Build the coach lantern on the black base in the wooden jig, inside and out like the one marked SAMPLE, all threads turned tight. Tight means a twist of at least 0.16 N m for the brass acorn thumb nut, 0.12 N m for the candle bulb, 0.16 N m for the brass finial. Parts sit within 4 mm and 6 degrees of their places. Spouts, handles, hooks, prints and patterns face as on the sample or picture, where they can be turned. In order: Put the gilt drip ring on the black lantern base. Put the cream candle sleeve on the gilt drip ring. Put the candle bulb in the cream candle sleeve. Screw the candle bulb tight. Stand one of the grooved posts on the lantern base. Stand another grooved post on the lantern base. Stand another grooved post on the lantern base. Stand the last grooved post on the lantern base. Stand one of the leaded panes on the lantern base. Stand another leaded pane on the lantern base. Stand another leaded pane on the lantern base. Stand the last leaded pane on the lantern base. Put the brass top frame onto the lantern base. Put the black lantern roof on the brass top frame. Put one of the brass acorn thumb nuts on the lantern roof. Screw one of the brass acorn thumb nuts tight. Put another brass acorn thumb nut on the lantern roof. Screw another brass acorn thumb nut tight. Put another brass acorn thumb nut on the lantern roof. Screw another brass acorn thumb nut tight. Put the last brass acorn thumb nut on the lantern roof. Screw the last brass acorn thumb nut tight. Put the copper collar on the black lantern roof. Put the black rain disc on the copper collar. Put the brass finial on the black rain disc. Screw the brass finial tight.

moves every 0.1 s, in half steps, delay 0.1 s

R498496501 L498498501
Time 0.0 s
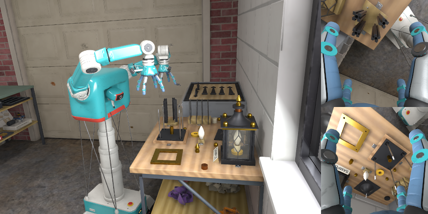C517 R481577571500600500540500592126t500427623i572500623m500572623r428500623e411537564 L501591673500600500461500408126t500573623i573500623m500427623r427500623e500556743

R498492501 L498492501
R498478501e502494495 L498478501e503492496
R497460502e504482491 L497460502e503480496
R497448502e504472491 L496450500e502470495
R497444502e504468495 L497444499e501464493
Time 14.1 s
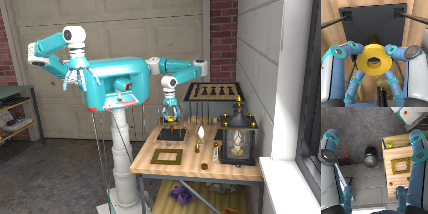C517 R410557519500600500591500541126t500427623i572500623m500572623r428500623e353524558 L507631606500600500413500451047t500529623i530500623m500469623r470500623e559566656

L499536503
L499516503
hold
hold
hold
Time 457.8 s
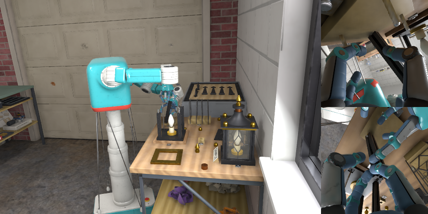C517 R505621659500600500593500464052t500472623i499500620m500538623r487500619e508563587 L503645671456549425590525464058t500527623i526500623m500456623r413500614e467613752

hold
Lr502500502
hold
Lr502500501
Li501500500
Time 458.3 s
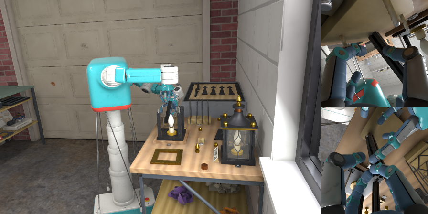C517 R505621659500600500593500464052t500472623i499500620m500538623r487500619e508563587 L503645671456549425590525464058t500527623i526500623m500456623r413500614e467613752

hold
Ri507500504r507500500
Ri508500505
Ri510500505
Ri511500506r507500500
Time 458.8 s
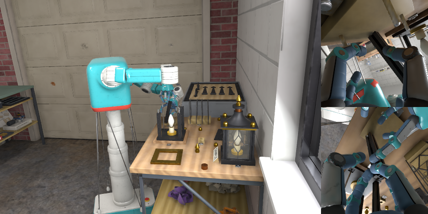C517 R505620659500600500593500464052t500472623i500500621m500538623r489500621e508563587 L503645671456549425590525464058t500527623i526500623m500456623r413500613e467613752

Ri512500506r507500500
Ri512500506r508500500
hold
hold
hold
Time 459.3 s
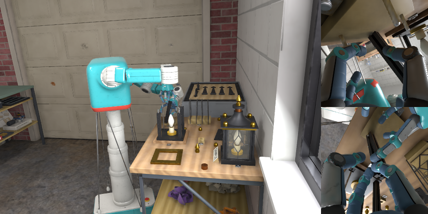C517 R505620659500600500593500464052t500472623i502500623m500538623r491500624e508562587 L503645671456549425590525464058t500527623i526500623m500456623r413500613e467613752

hold
R508504501 L502500502
R504502502 L498500504i500500501
R498500506 L494498504
R493498508i500500499r502500499 L490498505
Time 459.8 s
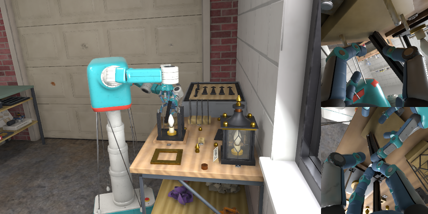C517 R505620659500600500593500464052t500472623i504500624m500538623r492500624e508562587 L503645671457549425590525465058t500527623i526500623m500456623r413500613e467613753

Ri497500498r503500498 Li501500500
Ri491500495r499500500 L490498503
Ri495500497
Ri499500499 Lr501500501
Ri502500500 Li501500500
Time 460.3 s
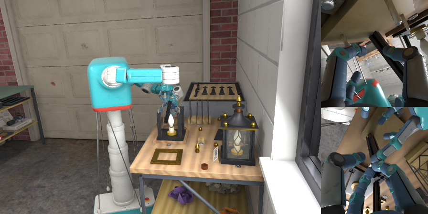C517 R505621659500600500593500464052t500472623i504500623m500538623r493500623e509562588 L503645671457550425590525465058t500527623i525500623m500456623r413500613e466613754

Rr501500500
R494496502i502500500
R492496501
hold
hold
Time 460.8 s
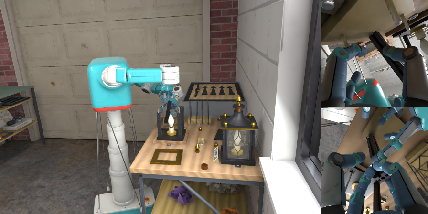C517 R504621660500600500593500464052t500472623i506500623m500538623r493500623e509562588 L503645671457550425590525465058t500527623i525500623m500456623r413500614e466613754

hold
Li501500500r503500503
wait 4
Lr502500501
hold
hold
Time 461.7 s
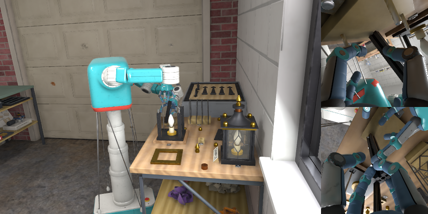C517 R504621660500600500593500464052t500472623i507500623m500538623r493500623e509562588 L503645671457549425590525465058t500527623i525500623m500456623r413500615e466613754

hold
R498496500 L482496505r501500501
R500498498 L475494508
Li501500500r503500502
L482500503504498506500
L494502500
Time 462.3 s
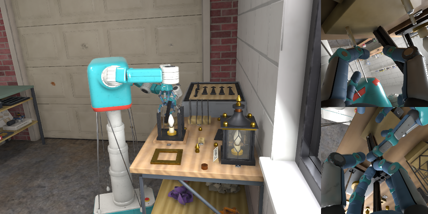C517 R504620660501600500593499464052t500472623i507500623m500538623r493500623e509562588 L500644673456550425590527465058t500527623i520500621m500456623r415500616e465614756

R502498500
hold
hold
hold
R502498500
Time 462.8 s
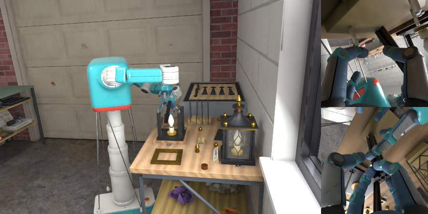C517 R504620659500600500593500464052t500472623i507500623m500538623r493500623e509562588 L499644673456550425590529466058t500527623i522500622m500456623r416500616e465614756

hold
hold
hold
Lr508500504
Lr510500505
Lr510500505
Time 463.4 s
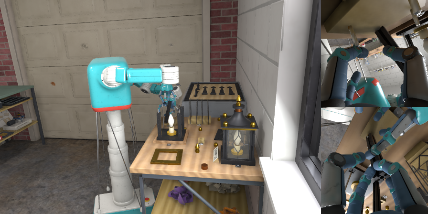C517 R505620660500600500593500464052t500472623i507500623m500538623r493500623e509562588 L499644673456549425590529466058t500527623i522500622m500456623r419500618e465614756

Lr510500504
Lr509500503
Lr507500502
Lr506500501
Lr505500501
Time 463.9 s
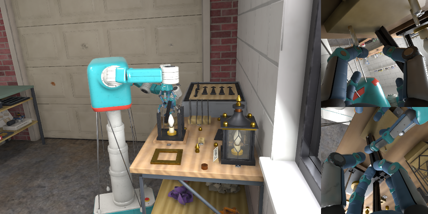C517 R505620660500600500593500464052t500472623i507500623m500538623r493500623e509562588 L499644673456549425590529466058t500527623i522500622m500456623r432500623e465614756

Lr505500501
Lr505500501
Lr504500500
Lr503500500
L502496498r503500500
R502498498 L508488495498502496500r503500500
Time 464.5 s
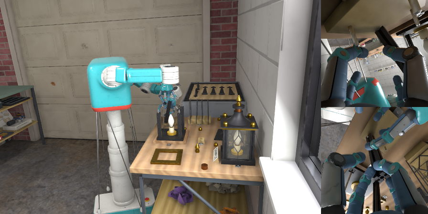C517 R505620660500600500593500464052t500472623i507500623m500538623r493500623e509562588 L499644673456549425590529466058t500527623i522500622m500456623r440500624e465614756

R504498496 L515478489497502492500
R506498496 L521472488495504492500r503500500
R508498497 L519472487494504494500
R512500495 L517482489496502496500r503500500
R514500495r499500500 L517494493r502500499
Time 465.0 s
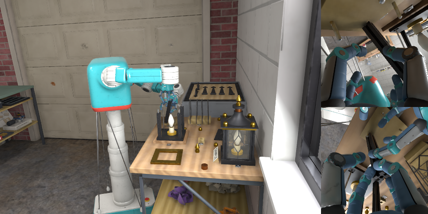C517 R505621659500600500593500464052t500472623i507500623m500538623r493500623e508563588 L503639670457549425590523463058t500527623i525500622m500456623r443500624e468611754

R519500493500500498500 L516500497r502500499
R521500494 L518502497
L518504497500498500500
hold
hold
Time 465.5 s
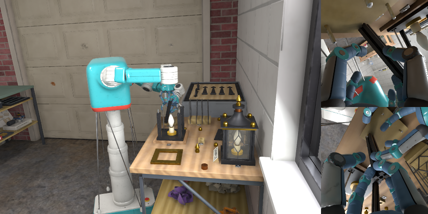C517 R505621659499600500594501465052t500472623i506500623m500538623r493500623e508563587 L505639669456549425590521461058t500527623i525500622m500456623r445500623e470610751

hold
L507494492
L499488486504494506500
L499490488r499500500
R519500491
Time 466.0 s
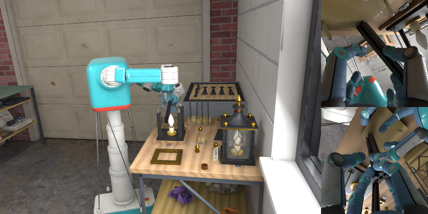C517 R505621660499600500594501465052t500472623i506500623m500538623r492500623e508563587 L504638668456549425590522462058t500527623i525500622m500456623r449500623e470610751

hold
hold
R525502488 L515498493
R531504486 L523498490
R537506483r501500500 L533500488r498500500
R541506483i501500500 L539500489
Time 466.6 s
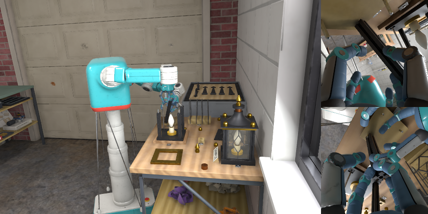C517 R505621659499600501594502465052t500472623i506500623m500538623r493500623e508563587 L505637668456549425590522461058t500527623i525500622m500456623r450500624e470609750

R547506491498494496500r502500501 L540502497
R548506500498488496500i501500500 L540502503
R545508491498498494500i502500501 L536504497r496500499
R542510477498514494500i501500500r506500498 L533504486
R537510467500522494500i500500501r508500496 L530502478r498500500
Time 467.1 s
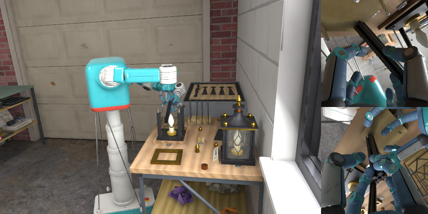C517 R506620660498600500595502468052t500472623i507500623m500538623r492500625e508563588 L506637668455549426589519459058t500527623i525500622m500456623r450500624e472607748

R535510464500520494500i499500500r507500495 L526502474r498500500
R540508475498506496500r503500497 L530504480
R545510487496492496500i495500498r499500498 L533506490
R548510498496486494500i492500497r496500501 L536506499
R550508502496486494500i492500497r497500502 L538504503r498500500
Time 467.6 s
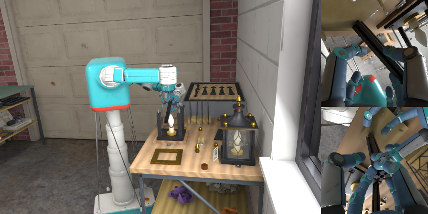C517 R506621659498600502594503466052t500472623i507500623m500538623r496500621e508563585 L506637668455548425589519458058t500527623i525500622m500456623r452500624e472608748

R545506491496500494500r496500503 L536504497
R540508477498516496500i499500500r501500502 L533504486
R535510464498522496500i502500501r503500501 L530504478r499500499
R533510460498520496500i503500501r503500501 L526504474
R536510471496508496500i502500500r500500502 L529506482r498500500
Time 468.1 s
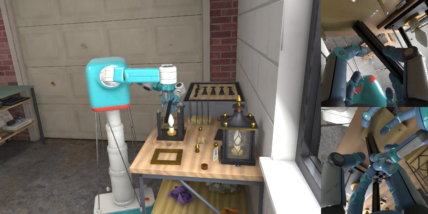C517 R506620659498600502592502462052t500472623i508500624m500538623r496500623e508563585 L506637668455549425589519458058t500527623i525500622m500456623r453500624e472607747

R543512485496494496500i499500498r497500501 L533506490
R548512498496486496500i496500497r494500501 L536506499
R550512504496486494500i494500497r493500501 L538506503
R547512493498498494500i494500498r493500501 L536506497
R540512477498514494500i498500500r497500499 L533504488
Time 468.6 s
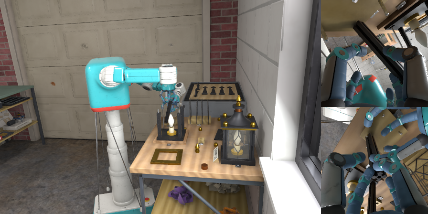C517 R506620660498600501595502470052t500472623i505500621m500538623r489500624e508563587 L506637668455549426589519458058t500527623i525500622m500456623r451500625e472607748

R537512465498522494500i502500502r501500499 L530504478
R533510462498520496500i504500502r503500500 L526504474
R538508473498506496500i505500503r505500500 L529506482r499500500
R543510487498492496500r507500499 L533506490
R548510500496484496500i502500503r507500499 L536506499r499500500
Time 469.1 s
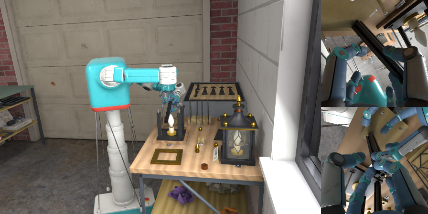C517 R506620658498600502593502463052t500472623i507500623m500538623r493500622e508563584 L506637668455548425589519458058t500527623i525500622m500456623r453500624e472607747

R550512506496486494500r507500499 L538506505r499500500
R546512495498500494500i500500501 L536506497
R542512479500514494500i500500499r509500497 L533506488
R536512469500522494500i500500499r508500496 L528506480
R535512464498520494500i499500498r504500497 L526506474
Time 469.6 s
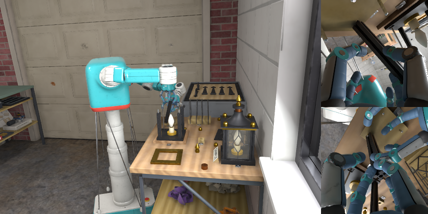C517 R506620659498600501594502465052t500472623i508500625m500538623r496500624e508563586 L506637668455549426589519458058t500527623i525500622m500456623r452500625e472607747

R540512475498508496500i496500497r496500500 L529506482
R543512485496494496500i493500495r493500501 L533508490
R545510487i489500494r492500501
Ri487500494r491500502 L533506490
R541508483i489500495r489500503
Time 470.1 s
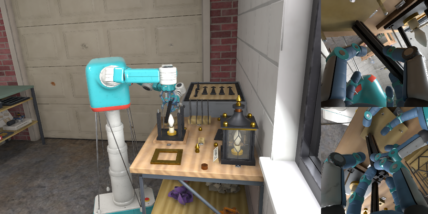C517 R506621659498600501594502466052t500472623i508500623m500538623r494500621e508564586 L506637668455548425589519458058t500527623i525500622m500456623r452500625e472607748

Ri490500496r490500505
R542508481498502494500i491500497r495500504 L533506490
R545508487498494496500r501500502 L538508497
R549508494496490496500 L540508499507490511500
R545510487496500494500i504500501r502500501 L539508493
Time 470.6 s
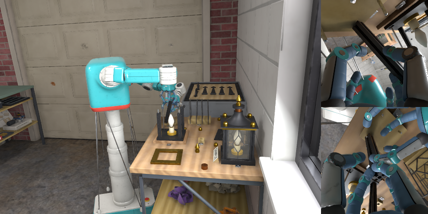C517 R506620660498600501595503469052t500472623i502500622m500538623r492500623e508564586 L506637668454549426589519458058t500527623i525500622m500456623r452500625e472607747

R540512475498514494500r505500500 L535508485507488511500
R537512465498522496500r508500499 L532506476
R535510462498520496500 L530506472
R540510473498506496500r502500500 L532508478
R545512487498492496500i497500499r497500501 L535510489r499500500
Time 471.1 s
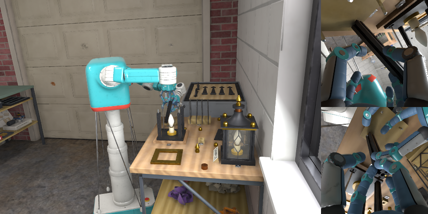C517 R506620658498600502592502461052t500472623i510500624m500538623r498500623e508563584 L506637667454548425588519457058t500527623i525500622m500456623r454500624e473606746

R550512498496486494500i494500498r493500501 L538510497
R552512504496486494500i493500498r493500501 L542508501
R547512493498500494500i494500497r493500500 L538508495
R542512475498516496500i499500499r496500499e496496480 L535508485
R537512463498522496500i503500501r499500500e492492471 L532508476r501500500e501500482
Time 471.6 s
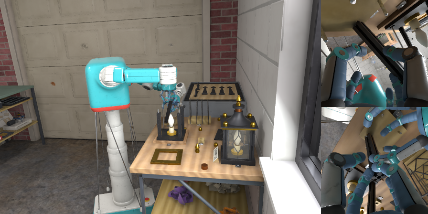C517 R507620660498600501595502468052t500472623i503500622m500538623r491500622e508564587 L506637668453549426588520457058t500527623i525500622m500456623r451500625e473606746

R535508461498520494500r500500502 L528508472e501502482
R538510471498506494500i504500502r506500499 L532508478e503498486
R545512487496492496500i502500501r507500499 L535508487e505490490
R550512498496484496500i500500501r507500499 L538510497
R552512504498486496500i500500501r507500499 L540510501
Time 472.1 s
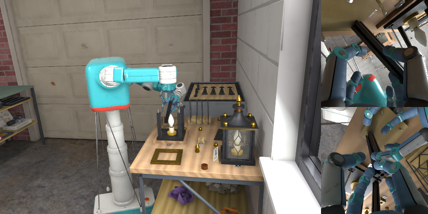C517 R506620658498600501594502466052t500472623i508500623m500538623r491500623e508563585 L506637667454548425588519458058t500527623i525500622m500456623r453500625e472607746

R549514494498500496500i498500501r508500499 L538508495
R542514477498514494500i498500500r510500497 L535508485
R537514467500520494500i499500499r512500495 L532508476
R537514465500520494500i499500498r509500495 L528508472
R540512475498506494500i499500498r502500498 L532510478
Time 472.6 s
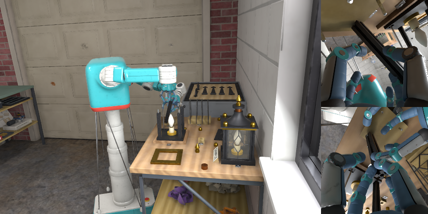C517 R506620658498600502592502462052t500472623i509500625m500538623r498500623e508563585 L506637667454548426588519457058t500527623i525500622m500456623r453500625e472607745

R545512487496492496500i496500497r496500500 L535510489r499500500
R550510498496486496500i492500495r495500501 L538510497
R552510502496488496500i491500495r495500501 L540510501
R547510491498500494500i491500496r494500502 L538508495
R540512475498514494500i499500501r496500502 L535508485
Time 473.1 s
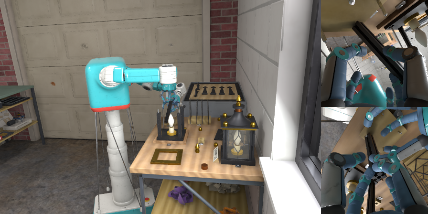C517 R507620660498600501596503470052t500472623i503500620m500538623r492500623e508563587 L506637668454549426588520457058t500527623i525500622m500456623r451500625e472607746

R537512463498522494500i503500503r498500502 L532508476r501500500
R533510458498522496500i503500503r498500503 L528508472
R538510471496508496500i503500502r497500503 L532508480
R545512487496492496500r496500503 L535510489
R548514498496484496500i499500499r498500501 L538510497
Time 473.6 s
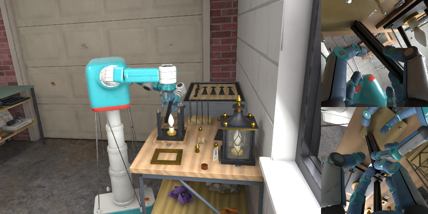C517 R506620658499600501593502462052t500472623i508500624m500538623r492500624e508563584 L506637667454548425588519457058t500527623i525500622m500456623r454500625e472607745

R552514504498484496500i498500499r499500500 L540510501r499500500
R547516491498498496500r504500498 L538510495
R542516475498514494500i499500500r509500496 L533508484
R537514465498520494500 L530508476
R535512463500520494500i501500500 L528508472
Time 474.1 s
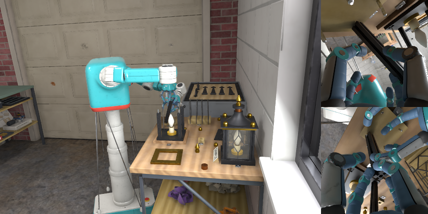C517 R507620658498600500593502464052t500472623i506500623m500538623r492500623e508563586 L507637667454548426588520457058t500527623i525500622m500456623r453500625e473606746

R540510475498506494500r504500498 L532510480
R545510489496492496500i498500499r503500498 L535510489
R550510500496484496500i496500499 L538510497
R552508504498486494500i497500500 L540510501
R547510493498500494500 L538508495
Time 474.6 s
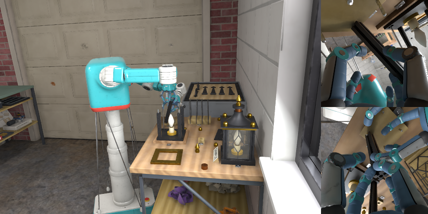C517 R507620659498600500595502469052t500472623i506500623m500538623r493500623e508563586 L507637668454548426588520457058t500527623i525500622m500456623r452500625e473606746

R542512477500514494500i500500501 L533508486
R537512467500522494500i501500500 L530508476
R535510462498520496500i503500500 L528508472
R538510473496506496500 L532510480
R545512487496492496500 L535510489
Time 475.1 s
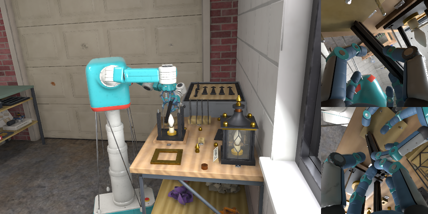C517 R506620658498600502592502461052t500472623i510500624m500538623r497500621e508563584 L507637667454548425588519457058t500527623i525500622m500456623r454500624e473606745

R550512500498486496500i495500498r501500499 L538510497r499500500
R552508504498486494500i495500498 L540510503
R545508491498500494500i496500500 L538508495
R540510477498516494500i498500501 L533508486
R537510467498524496500i501500501 L530508478
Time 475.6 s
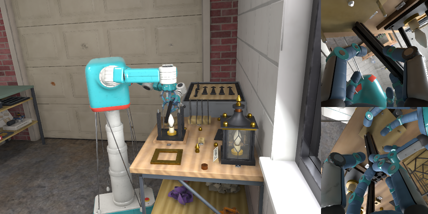C517 R507620659498600501595502468052t500472623i505500622m500538623r494500622e508563587 L507637668453549426588520457058t500527623i525500622m500456623r451500625e473606746

R533510460498522496500i502500500 L528508472
R538512471496508496500i501500500 L532508480
R545512487496492496500i497500498 L535510489
R548512498496484496500i493500498 L538510499
R550510502496486496500i493500498 L540508503
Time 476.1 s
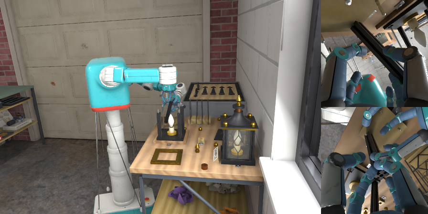C517 R507620659498600502594502466052t500472623i507500622m500538623r497500620e508563585 L507637667453548425588520457058t500527623i525500622m500456623r453500624e473606745

R545508489498502496500 L538508495
R540510477498516494500i497500500 L533508486r501500500
R535510464498522496500i500500501 L530508478
R531510458496522496500i501500500 L528508472
R536512469496510496500i500500499 L532508480
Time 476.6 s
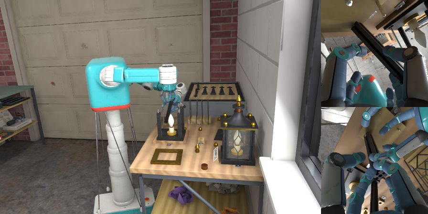C517 R507620658498600502593502463052t500472623i508500625m500538623r496500621e508563585 L507637667454548426588520458058t500527623i525500622m500456623r453500624e473606745

R543516485496496496500i497500497 L535510489
R545514487496494496500i493500496 Lr499500500
Ri492500495
Ri491500496 L535508489
Ri490500497
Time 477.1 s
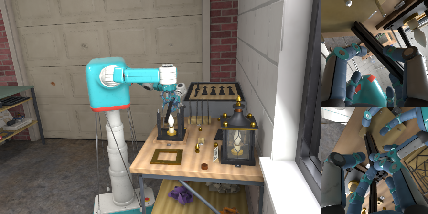C517 R507620659499600502594502466052t500472623i508500622m500538623r497500620e508563585 L507637667453548426588520457058t500527623i525500622m500456623r453500624e473606745

R541510483496504496500i492500498 L535508491
R545512489496496496500i492500499 L536508497511488513500
R546516495496492496500 L538508503513488517500
R543516485498502496500i496500500 L536508495
R538516471498516496500i501500500 L533508484507486513500
